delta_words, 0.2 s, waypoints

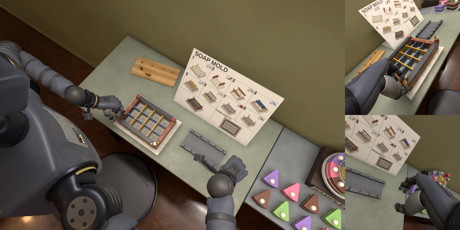R 205 855 131, -1 100 0, 75 1 66, 36, tips 15 21 125, 24 72 126, 6 72 126, -10 40 66, -21 39 59. L -244 960 380, 11 97 -23, -91 0 -42, 8, tips 15 -30 124, 15 -64 125, 7 -43 75, -10 -40 66, -21 -39 59. Base. Camera 1054, 1 93 38, 100 -1 0

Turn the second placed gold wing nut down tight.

R right 0t500500500i500500500m500500500r500500500l500500499 L right 1 tipaway 1 cw 3 tipleft 1 close 2t500499500i500502500m500500500r500500500l500500500 B500500500
